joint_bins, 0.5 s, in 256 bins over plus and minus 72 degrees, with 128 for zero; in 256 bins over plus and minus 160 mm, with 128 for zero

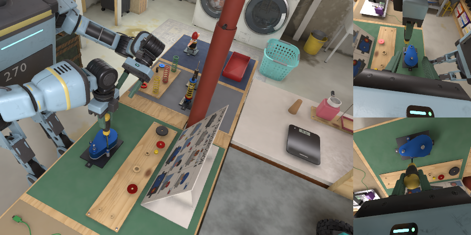R joints 115 17 -97 89 -80 87 -110, 474 -43 223, 2 -1 -100, -2 100 -1, 32. L joints 69 31 -36 96 -78 89 -44, 468 89 269, -13 -78 -61, -99 16 0, 55. Torso joints 497. Base. Camera 841 -521 884, -17 68 -71, 91 39 16

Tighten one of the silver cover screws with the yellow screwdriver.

125 128 129 128 126 128 87 1 128 128 128 128 128 128 128 127 129 128 128 128
